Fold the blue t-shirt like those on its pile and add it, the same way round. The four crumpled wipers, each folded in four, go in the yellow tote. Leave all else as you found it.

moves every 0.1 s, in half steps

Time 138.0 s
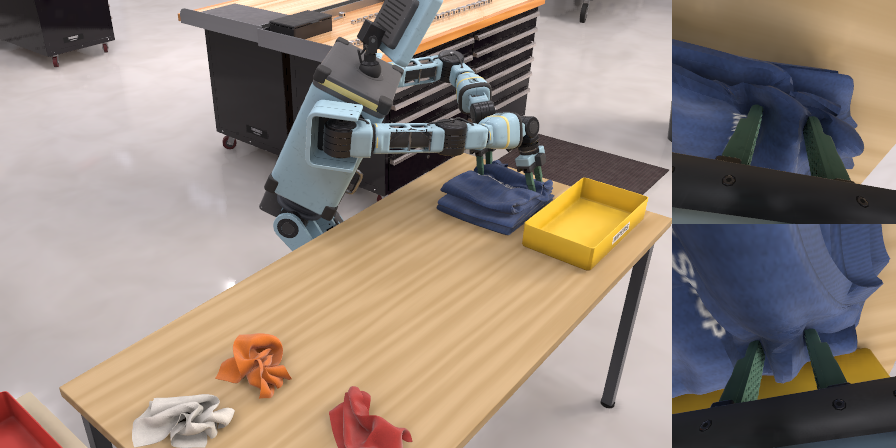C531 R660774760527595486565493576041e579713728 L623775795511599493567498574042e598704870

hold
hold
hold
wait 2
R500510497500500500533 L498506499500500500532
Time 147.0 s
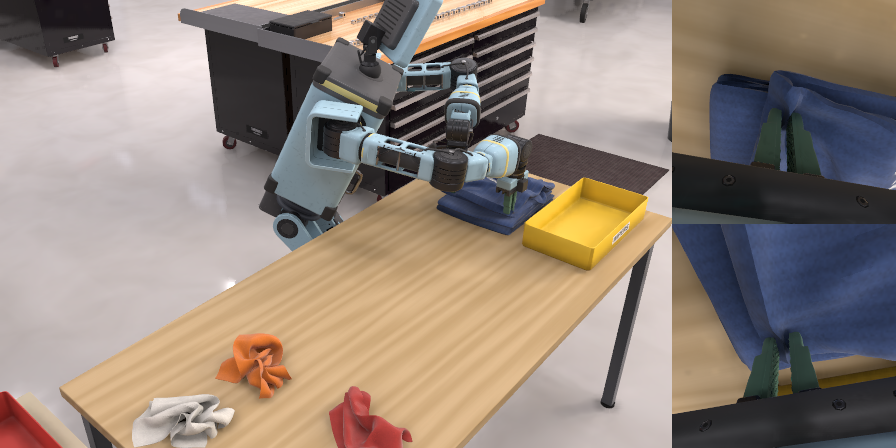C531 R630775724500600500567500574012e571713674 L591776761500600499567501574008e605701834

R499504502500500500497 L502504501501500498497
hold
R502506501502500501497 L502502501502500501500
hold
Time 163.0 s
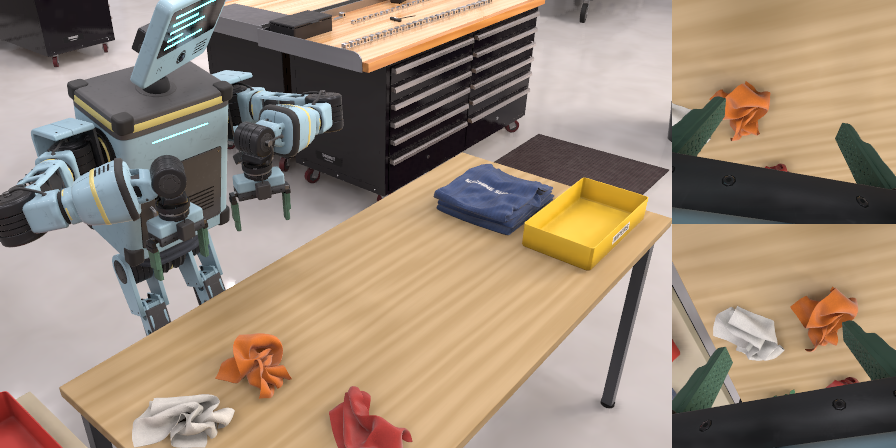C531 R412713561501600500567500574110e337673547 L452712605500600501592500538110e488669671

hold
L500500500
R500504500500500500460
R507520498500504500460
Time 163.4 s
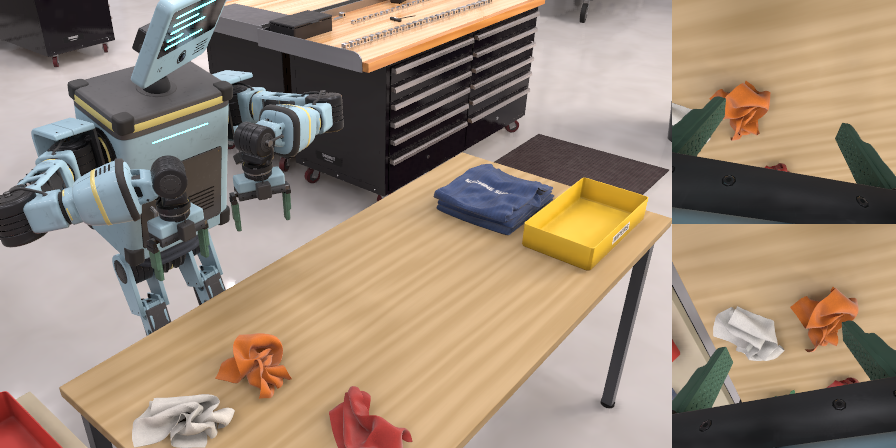C531 R412713561501600500567500574102e337673547 L452712605500600500592500538110e488669671

R517540496500508500460
R528564493500512500460e523520499
R536584489499516502460e528526501
R537594488499520502468
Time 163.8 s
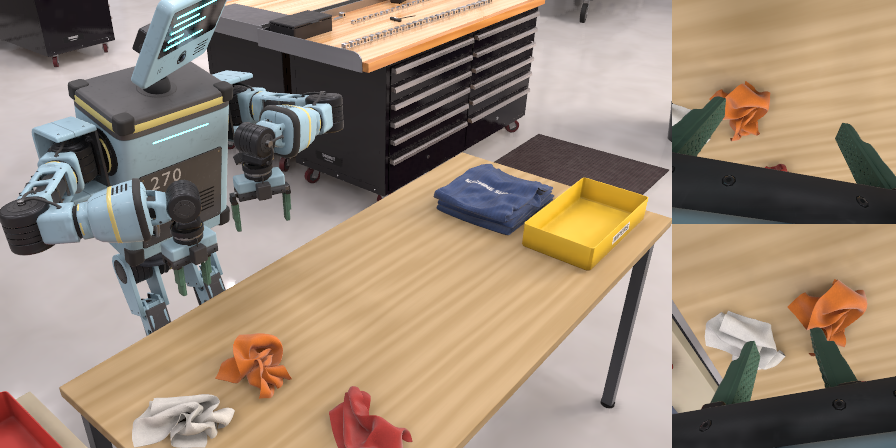C531 R418728559499600500575501567044e341677547 L452712605500600500592500538110e488669671

R537590488500522500500 L500498500
R535596491500522500500
R533596489500524500500
R528596493498526499500
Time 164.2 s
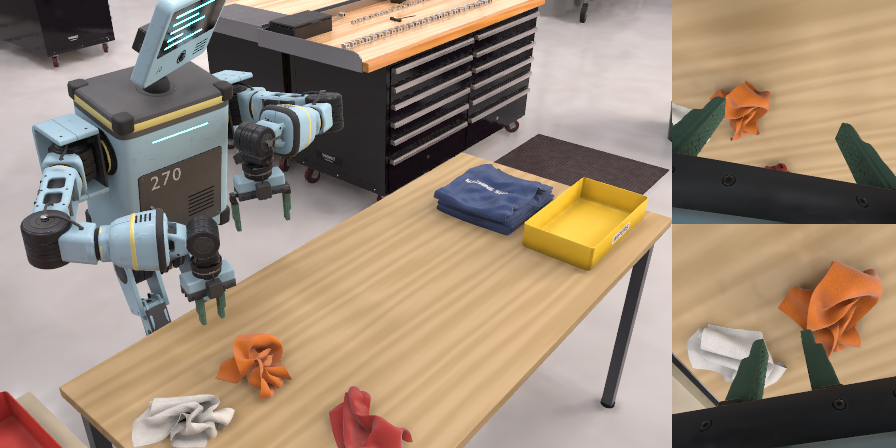C531 R425749556499600500585501553034e349686548 L452712605500600500592500538110e488669671

R518592495498528499500
R507582498500518500500
R503572500
R500568500
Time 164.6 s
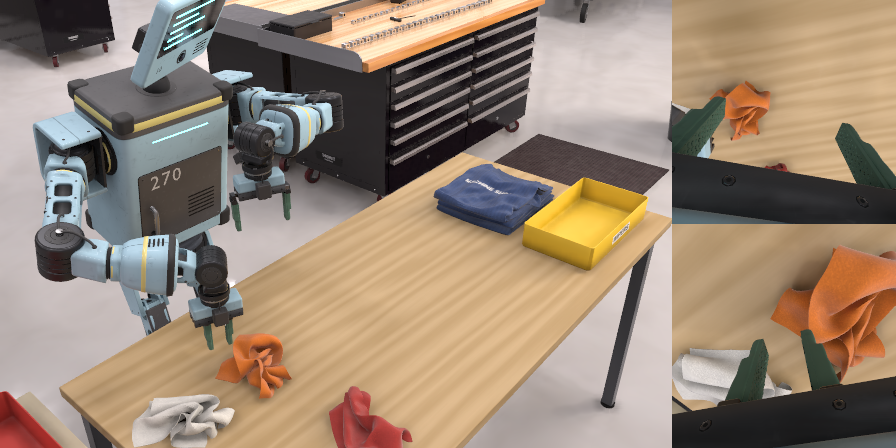C531 R427766556499600500590501543034e352695550 L452712605500600500592500538110e488669671

R500564500
R500552500
R500538500
R499520502
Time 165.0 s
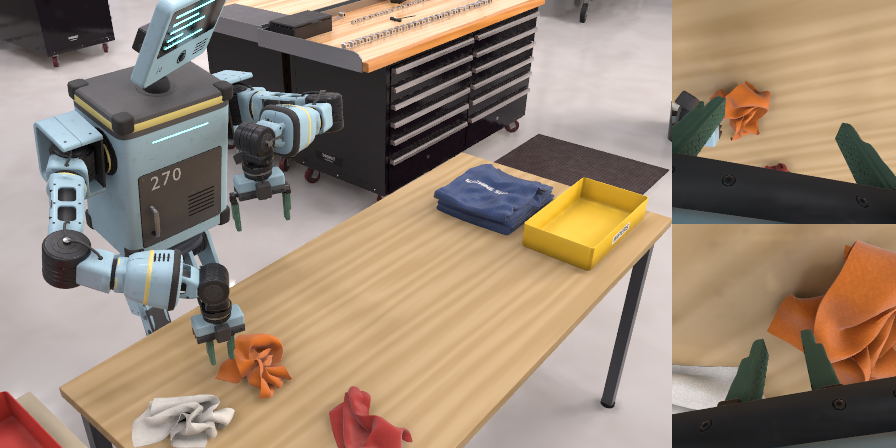C531 R427776556499600500590501544034e353701552 L452712605500600500592500538110e488669671

hold
hold
hold
hold
R503510500e503498500
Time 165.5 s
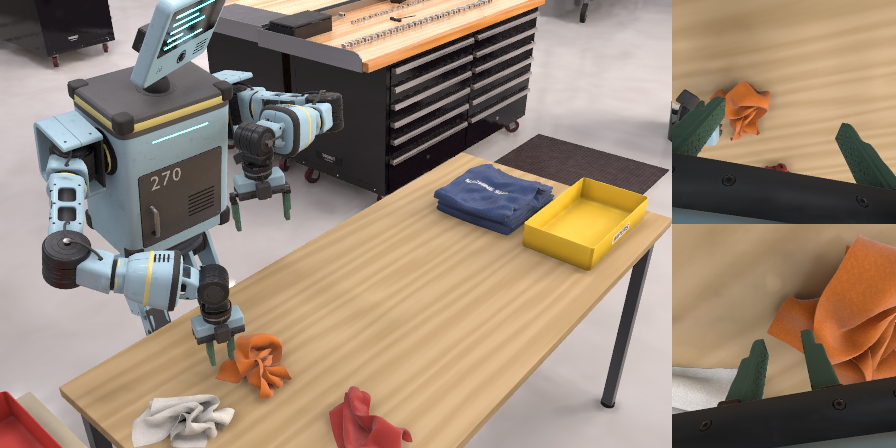C531 R427776556499600500590501543034e353701552 L452712605500600500592500538110e488669671

R504522498500500497500
R504534498
R507540498
R504536501
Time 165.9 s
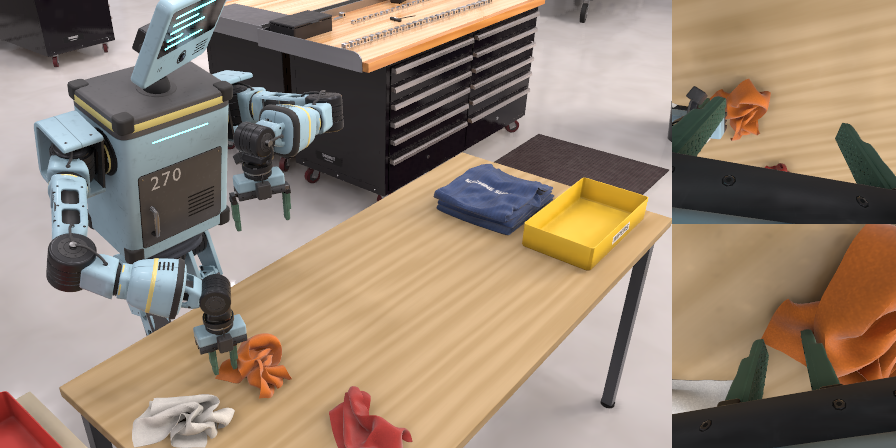C531 R428784556500600500590500544034e355703553 L452712605500600500592500538110e488669671

R502526501
R500516500
R500512500
R500506500
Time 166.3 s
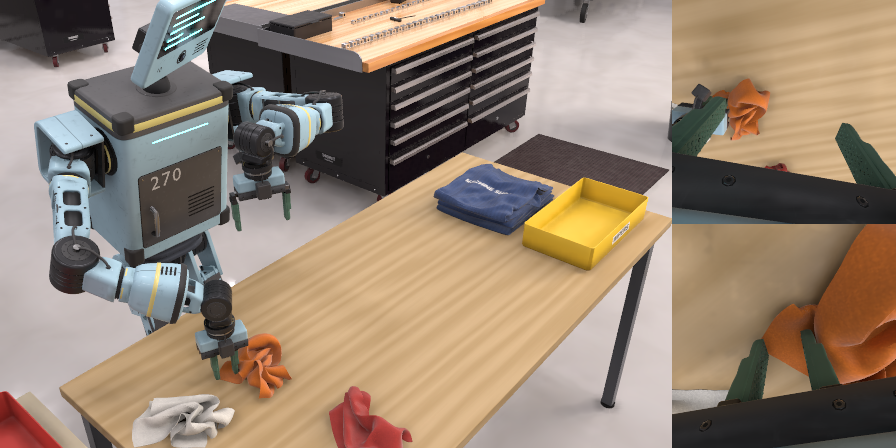C531 R428787556500600500590500544034e356705553 L452712605500600500592500538110e488669671

hold
hold
hold
R498504499500500500497
hold
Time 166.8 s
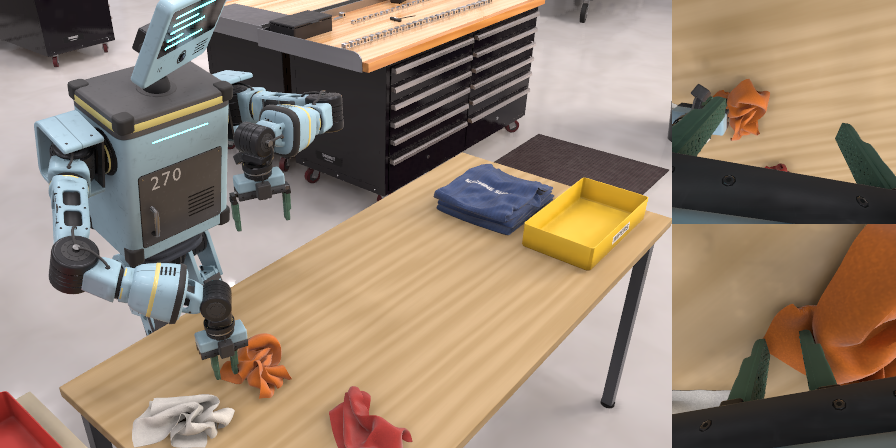C531 R428787556501600500590499544031e356706553 L452713605500600500592500538110e488669671

R498504499500500500497
hold
R497504500499502502497
hold
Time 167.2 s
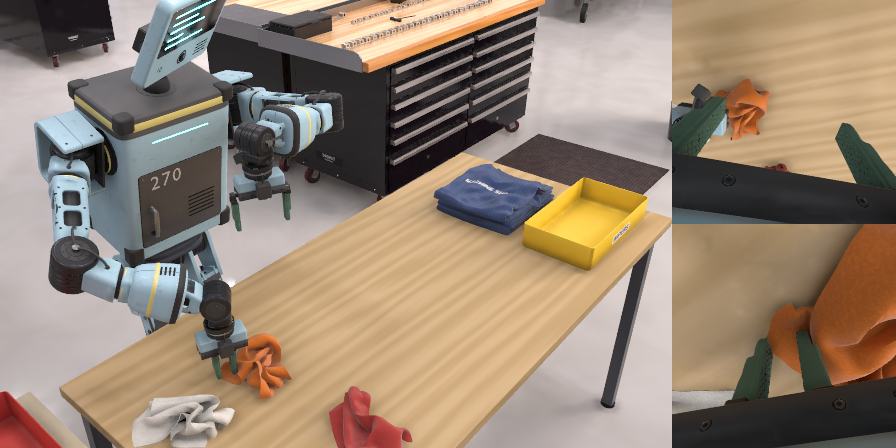C531 R428787556501600500590499543026e355706553 L452712605500600500592500538110e488669671

R498504499499500502497
hold
R497504500500500500497
hold
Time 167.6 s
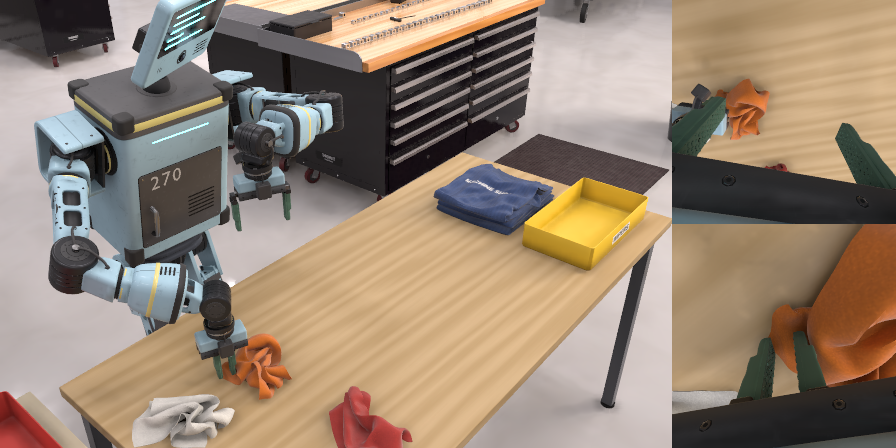C531 R428787556501600500590499543020e355706553 L452712605500600500592500538110e488669671

R498504499499500502497
hold
R498504499499500502497
hold
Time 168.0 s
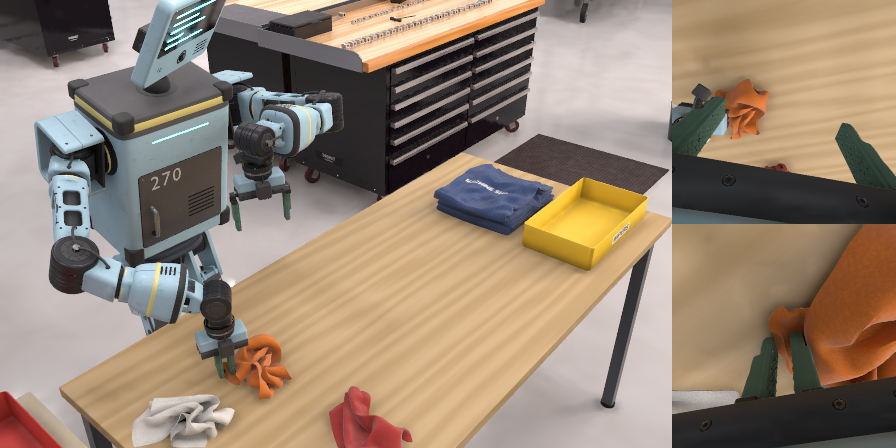C531 R429787556501600500590499543015e356706553 L452712605500600500592500538110e488669671

R497504500500500500497
hold
R498504499500500500497
hold
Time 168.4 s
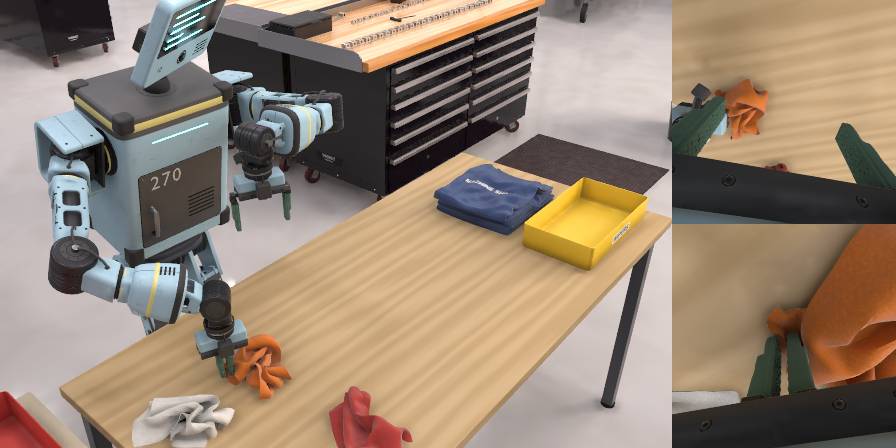C531 R429787556502600500590499543008e355706553 L452712605500600500592500538110e488669671

R498504499499500502497
hold
hold
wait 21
R497498500 L506500508497502500500
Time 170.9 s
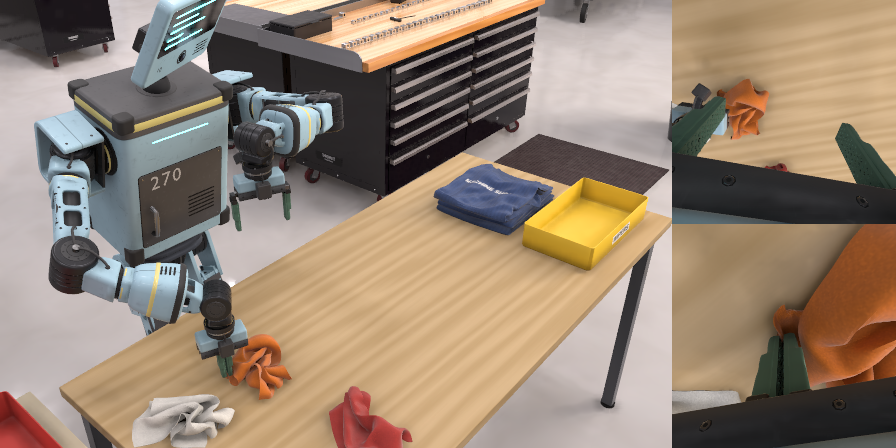C531 R429787556501600500590499543003e355706553 L452712605500600500592500538110e488669671

R497490500502502501500 L515498519493504499500
R498476499500504500500 L525498530491508498500
R500466500499506502500 L531498538490512496500
R500460500499506502500 L534498540489512498500
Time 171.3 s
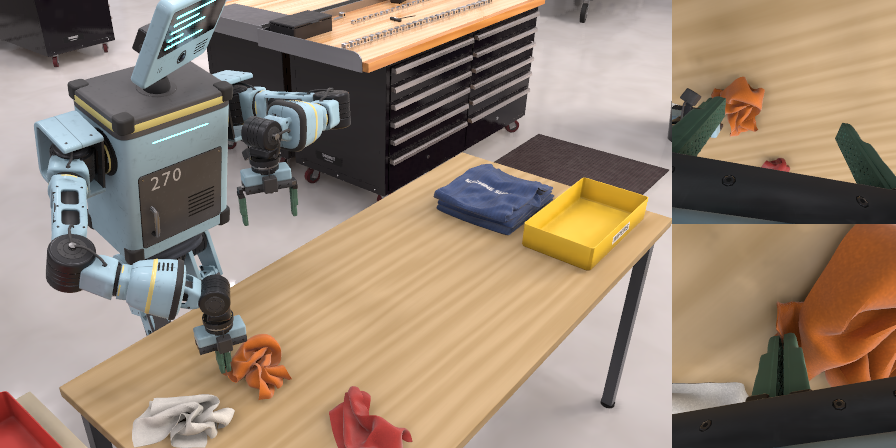C531 R428782556501600500591500541003e355703552 L457712611502600494594500533110e493670679

R502456501502508501500 L534498540489512498500
R500450500502508501500 L534498540489512498500e528502565
R500448500500506500500 L531500541487514497500
R500446500500506500500 L529500539487514497500
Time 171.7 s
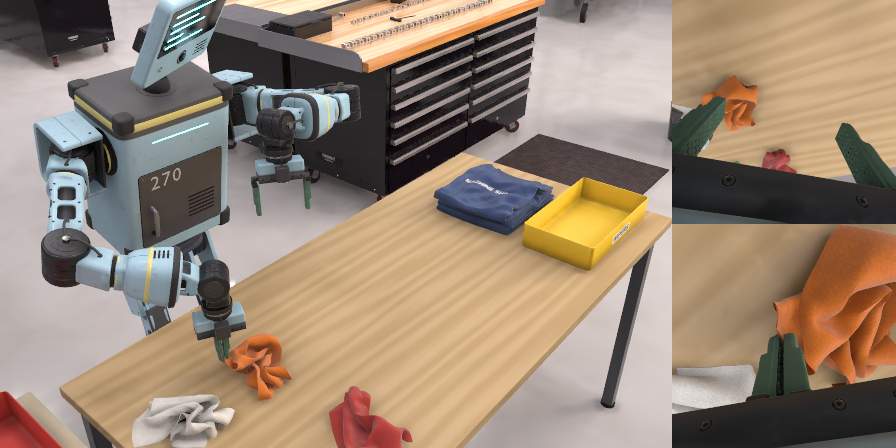C531 R428772556500600500593500536003e353699551 L464711620503599484597501524110e500671693

R500446503502506501500 L528500535490512496500
R502444501499506502500 L526498531490510496500
R502446501502508501500 L523500531489510498500
R503440503503514500500 L525500532489512498500
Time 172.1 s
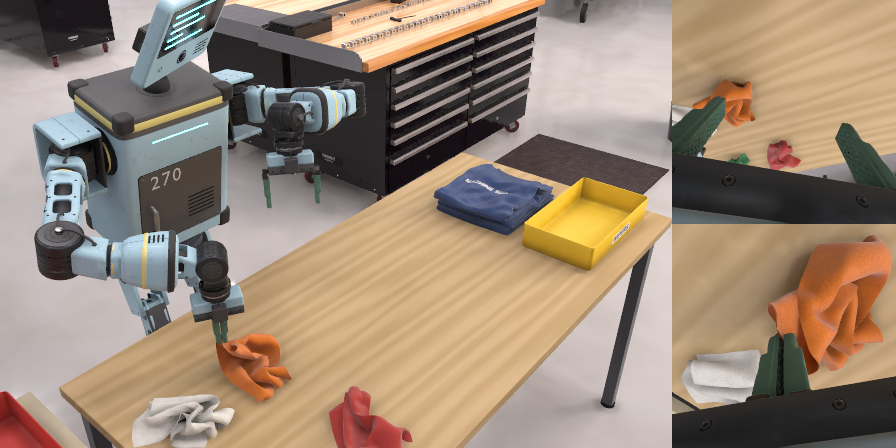C531 R428760556500600500595500531003e352693550 L469711627503597475599500515110e504673706

R509432505505518497500 L525500532489512498500
R512428508508520497500 L523500531489512501500
R513426509508522497500 L520502528489512501500
R516426512508522497500e508466499 L519502524490510499500
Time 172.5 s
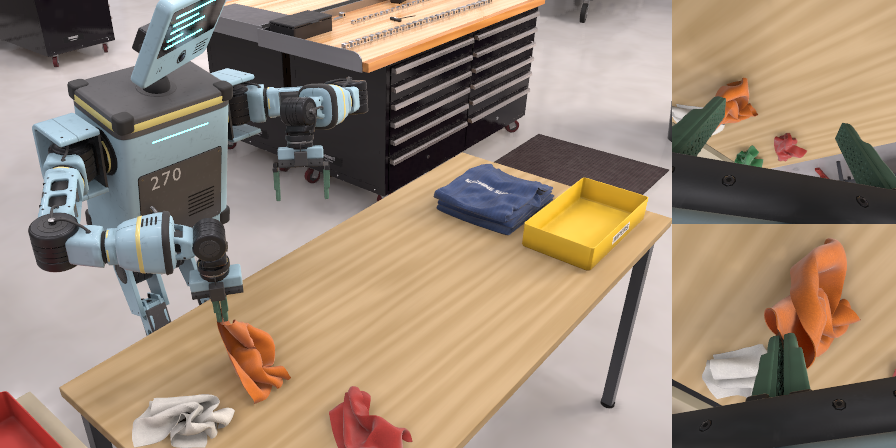C531 R431745558503600505599496516003e352688549 L474711634501594467600501506110e505676719

R519428514507520498500e513464501 L517502523490510499500
R522426514507520498500 L517502523492510501500
R522428514507518498500 L514504523492508501500
R522426514507518495500 L514502520490508499500
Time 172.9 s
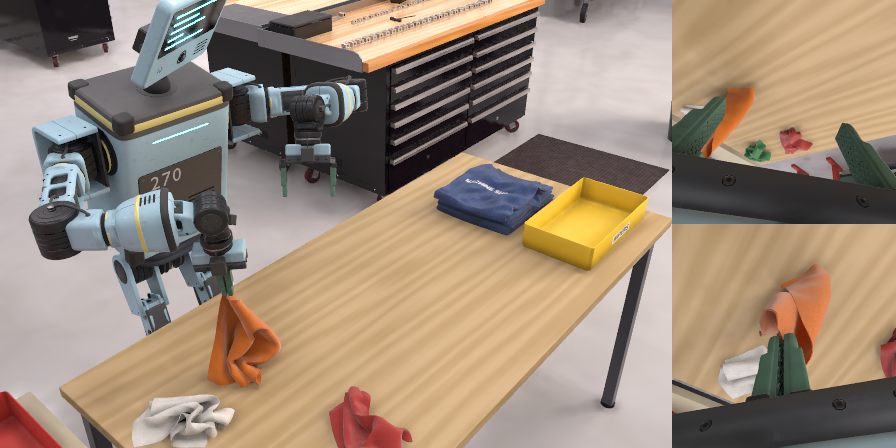C531 R435729561506599509600494502003e355681549 L478712639499592460600501499110e505679730

R522428514507520495500 L514502520490510499500
R524428516507520498500 L514502520492510501500
R524428518507520498500 L511504521490510502500
R524428516508522497500 L511504518489512501500
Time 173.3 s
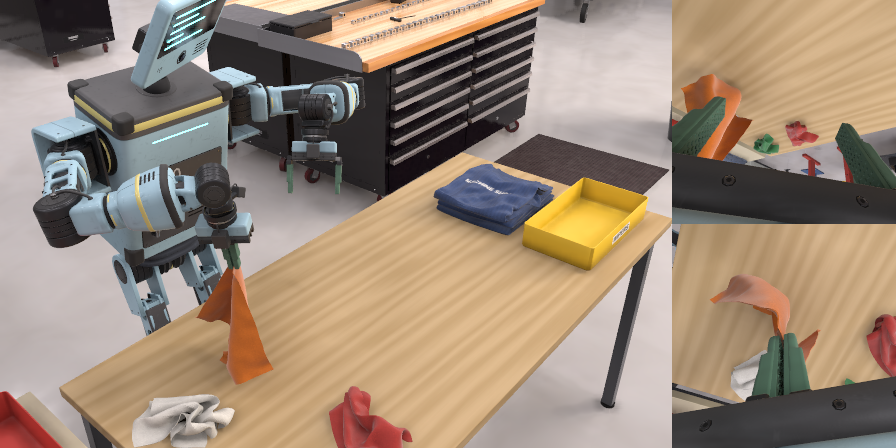C531 R440713564510599513599491486003e359674551 L481712643496588454600501492110e503681740

R524428516511524496500 L511504518486512501500
R524428516514524496500 L511504518485512502500
R525426517517524496500 L510504519486512504500
R525428517520526496500 L508504518483512504500
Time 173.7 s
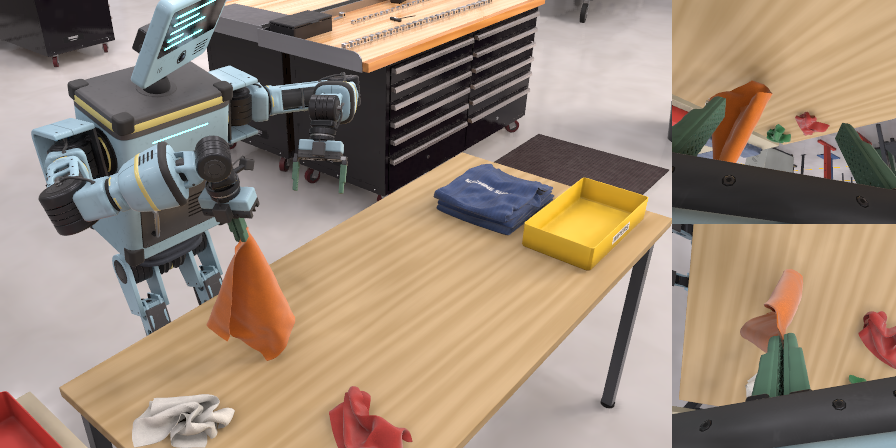C531 R445697568516596521594491468003e363669553 L483713647490583445598501483110e500683751

R525428517520528496500 L508504515483512504500
R525430517520528496500 L508506515483512504500
R527430518521530497500e515468513 L507506514482512505500
R527436518521530497500 L504506514482512505500
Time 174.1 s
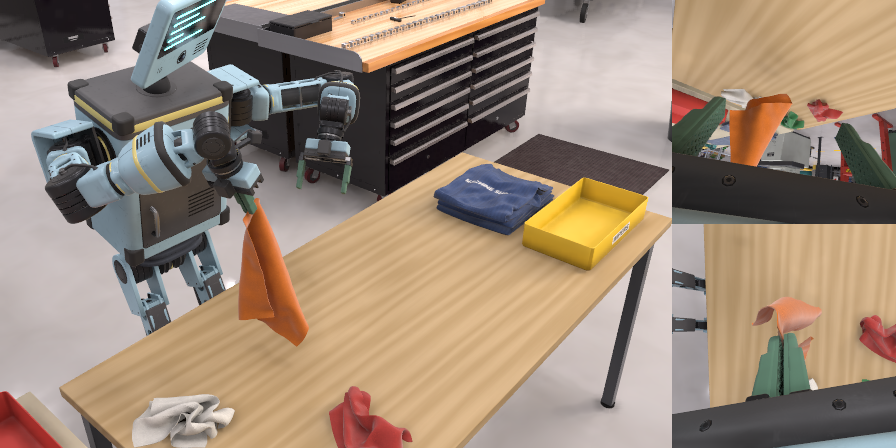C531 R451682571525592531585495448003e366663556 L485714650482575436596501474110e496684760

R525438517518528497500 L504506511483512504500
R521452513515522498500 L502504507486510504500
R515468508513516498500 L500504506490508502500
R509486502 L500502503494504500500
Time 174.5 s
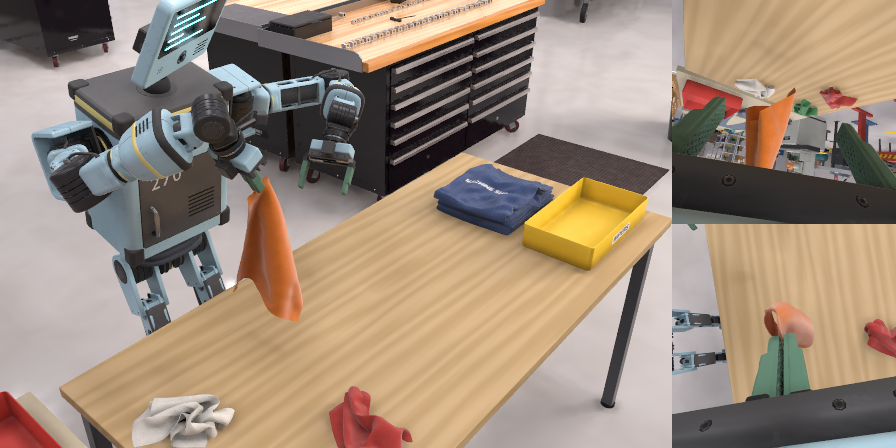C531 R455671574532587537575501434003e369659558 L485715652475567430594500466110e493685766

R502494501501502498500
hold
hold
L500502500
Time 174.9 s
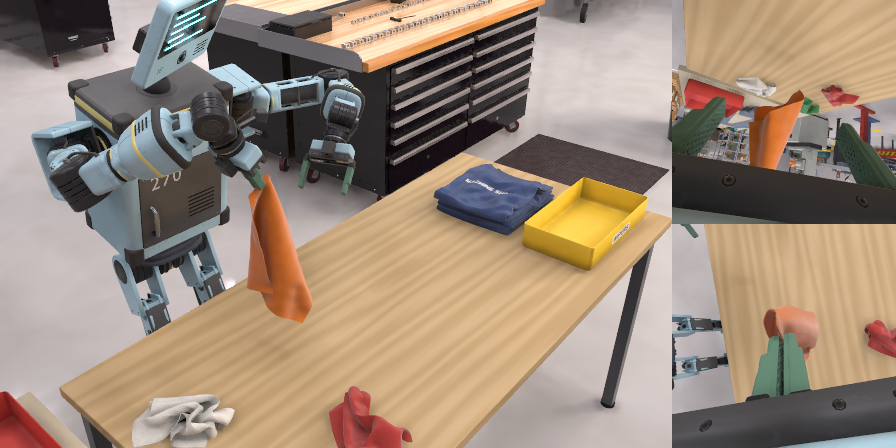C531 R455670574533587537574500433003e369659558 L485715652475567430594500466110e492685766

hold
hold
hold
hold
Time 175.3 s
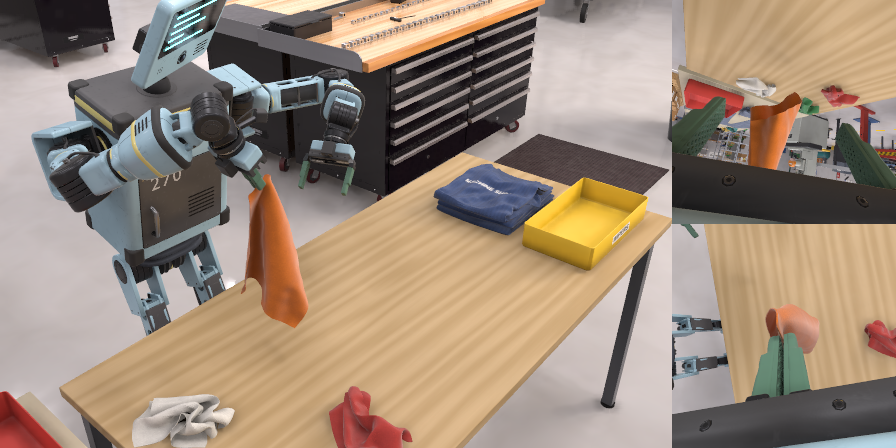C531 R455671574533587537574500433003e369659558 L485715652475567430594500466110e492685766

hold
hold
hold
hold
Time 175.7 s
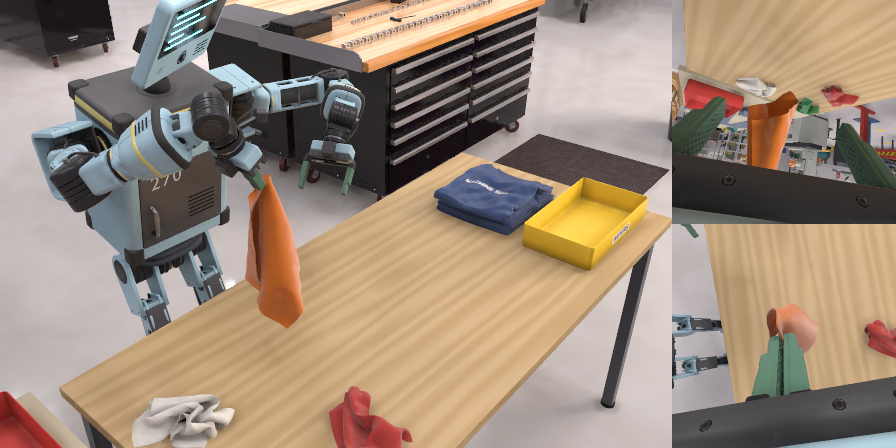C531 R455671574533587537574500433003e369659558 L485715652475567430594500466110e492685766

hold
hold
hold
hold
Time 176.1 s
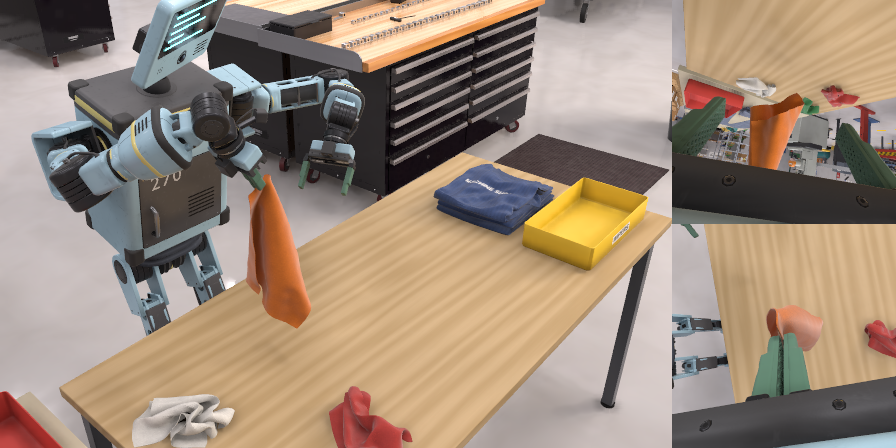C531 R455671574533587537574500433003e369659558 L485715652475567430594500466110e492685766

hold
hold
hold
hold
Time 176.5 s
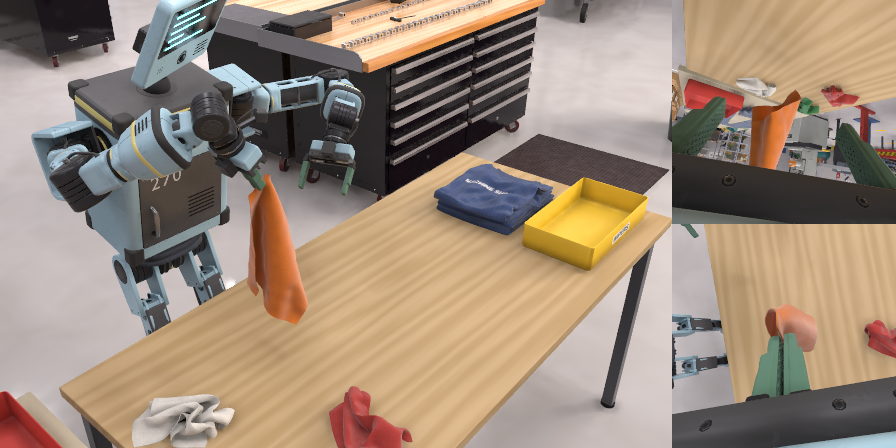C531 R455671574533587537574500433003e369659558 L485715652475567430594500466110e492685766

hold
hold
hold
hold
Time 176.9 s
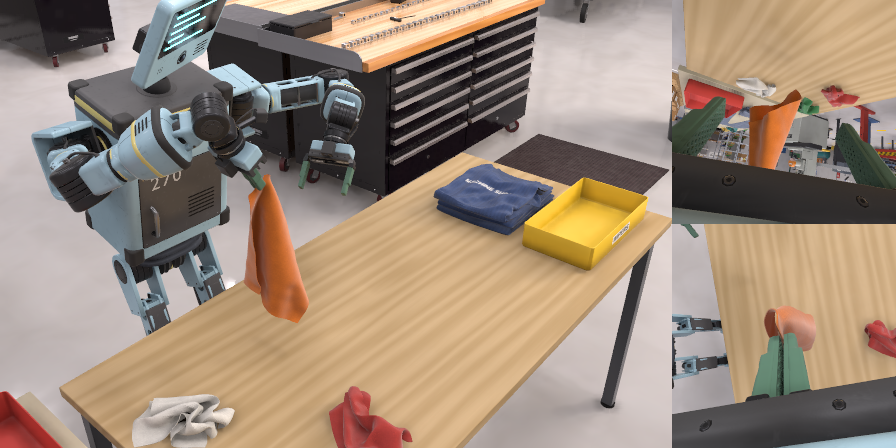C531 R455671574533587537574500433003e369659558 L485715652475567430594500466110e492685766

hold
hold
hold
hold
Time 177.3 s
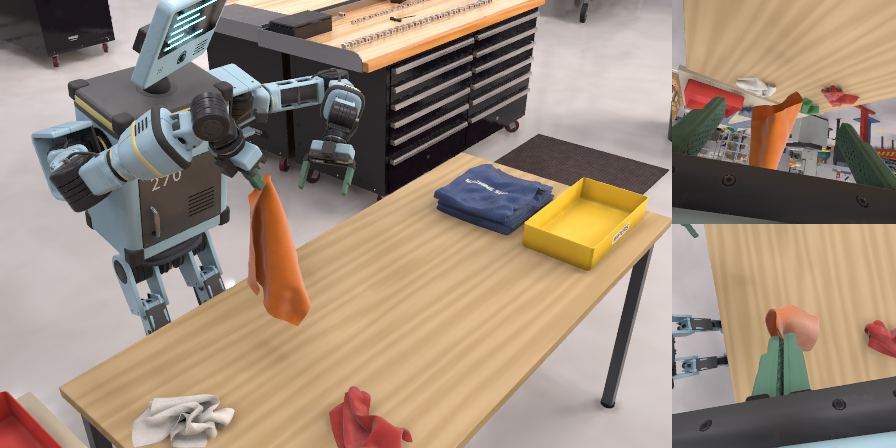C531 R455671574533587537574500433003e369659558 L485715652475567430594500466110e492685766

hold
hold
hold
hold
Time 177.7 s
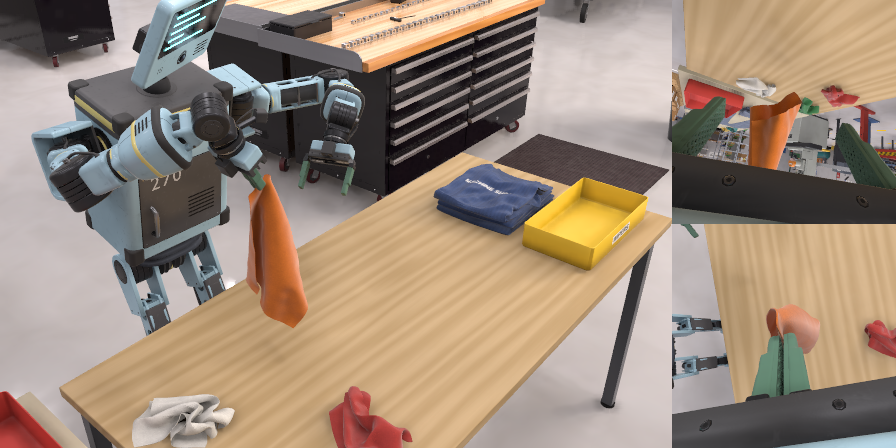C531 R455671574533587537574500433003e369659558 L485715652475567430594500466110e492685766

hold
hold
hold
hold
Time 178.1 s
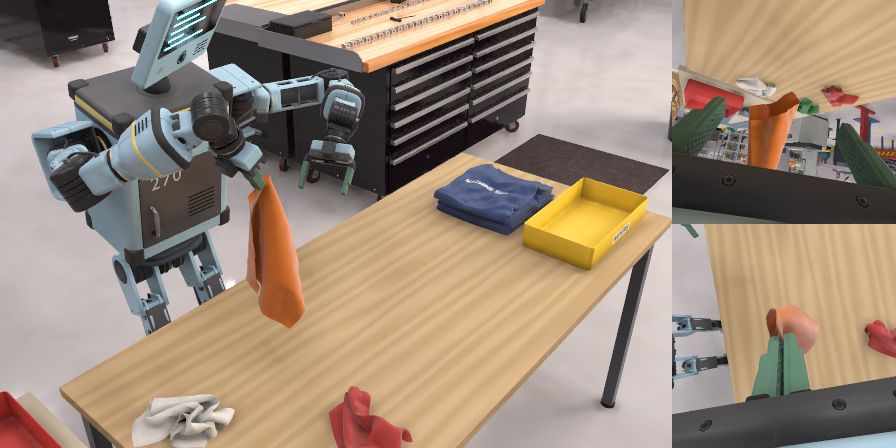C531 R455671574533587537574500433003e369659558 L485715652475567430594500466110e492685766

hold
hold
hold
hold
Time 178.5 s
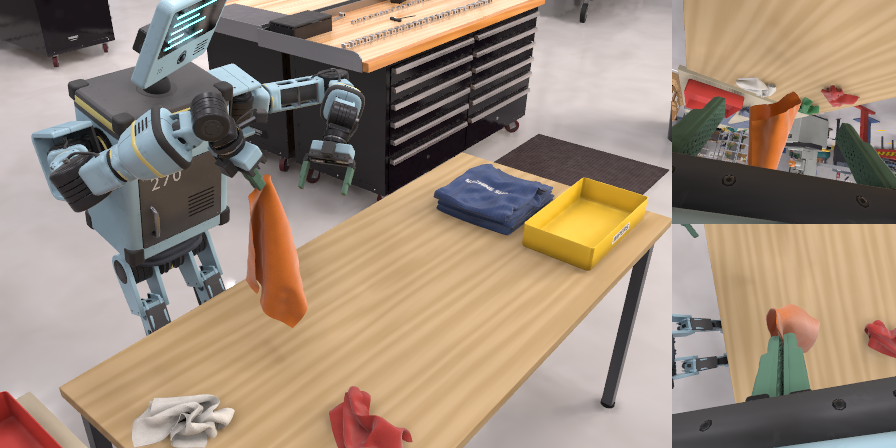C531 R455671574533587537574500433003e369659558 L485715652475567430594500466110e492685766

hold
hold
hold
hold
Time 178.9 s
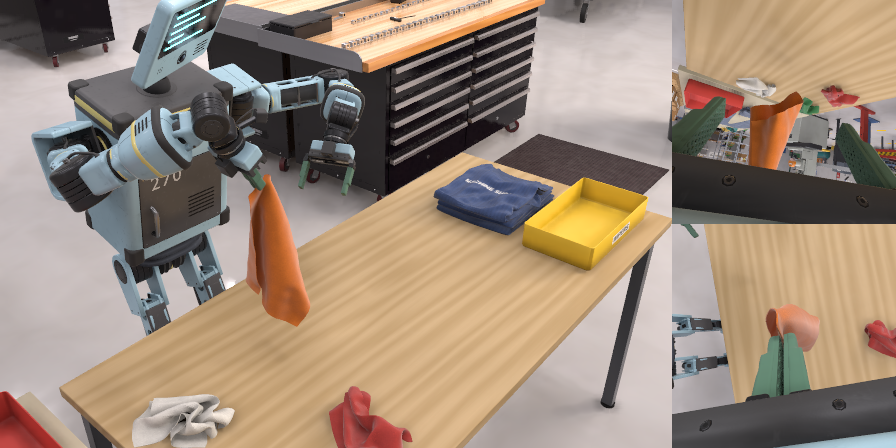C531 R455671574533587537574500433003e369659558 L485715652475567430594500466110e492685766

hold
hold
hold
hold
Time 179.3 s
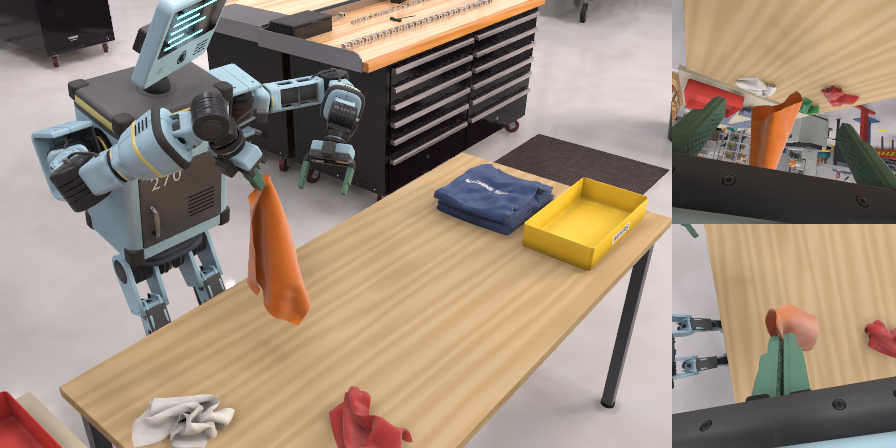C531 R455671574533587537574500433003e369659558 L485715652475567430594500466110e492685766

hold
hold
hold
hold
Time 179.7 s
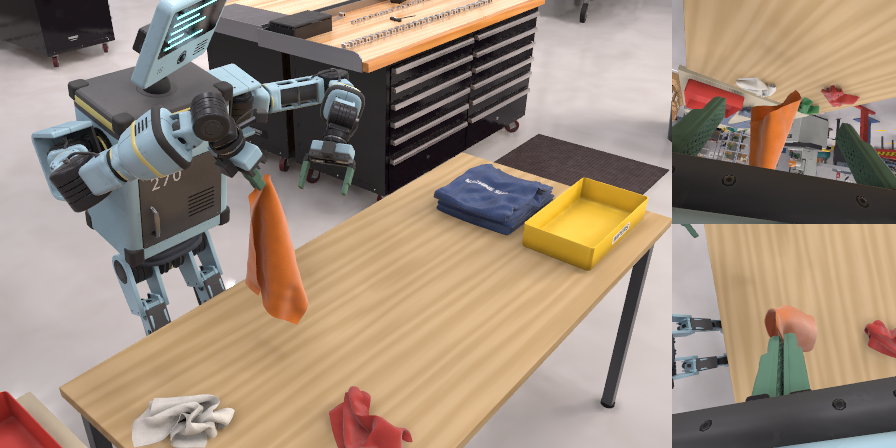C531 R455671574533587537574500433003e369659558 L485715652475567430594500466110e492685766

hold
R500502500500508503500
R500504500499514507500
R501506498498522511500
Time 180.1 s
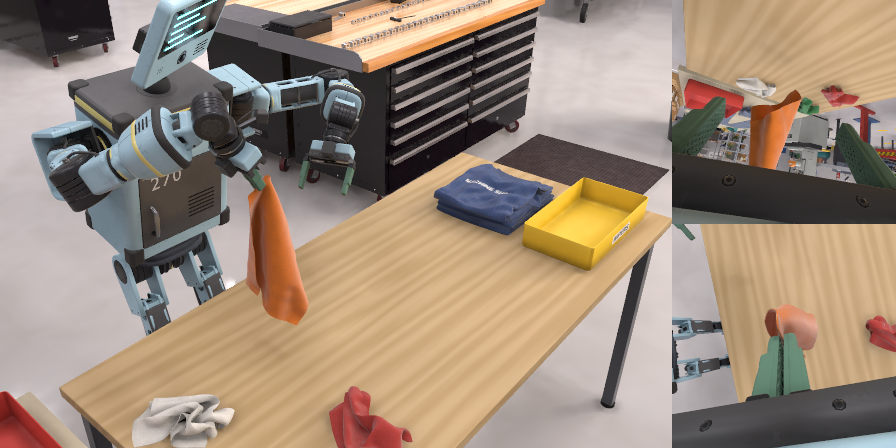C531 R455671574533588536571502429003e369658558 L485715652475567430594500466110e492685766

R503510500497528516500
R502510501498532517500
R500510500498532517500
R498510499498530517500
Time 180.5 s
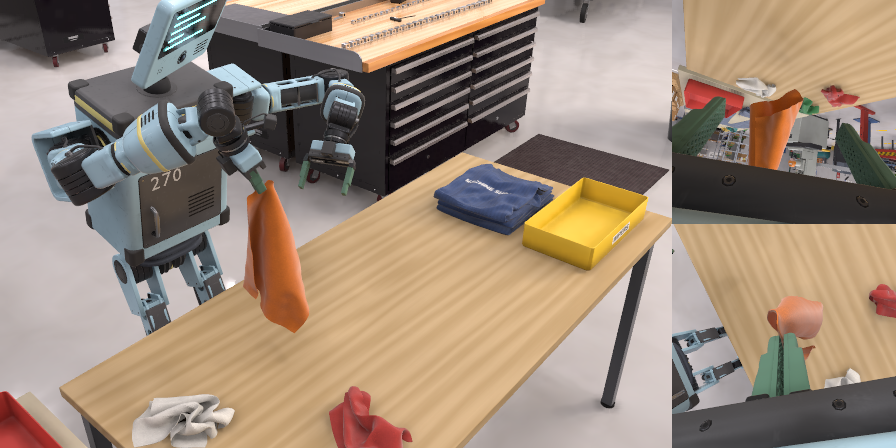C531 R456673574529592528553509415003e370656559 L485715652475567430594500466110e492685766

R500510500498530517500
R500510500498532517500
R500510500497532519500
R499510502497530519500
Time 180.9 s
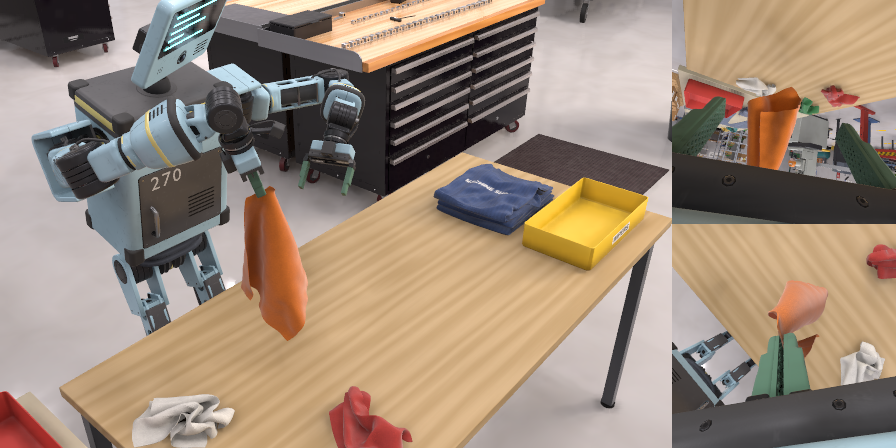C531 R456675574522595521530513406003e372653561 L485715652475567430594500466110e492685766

R499510502498530517500
R500510500497532516500
R500510500497532516500
R500510500497532513500
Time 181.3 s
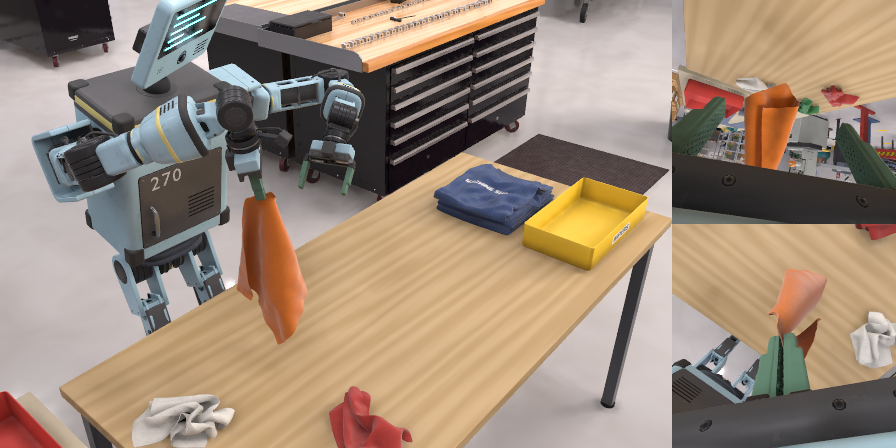C531 R455677574514598515506514401003e375651564 L485715652475567430594500466110e492685766

R500512500495534509500
R500514500496534507500
R500514500496534507500
R502514501495534509500
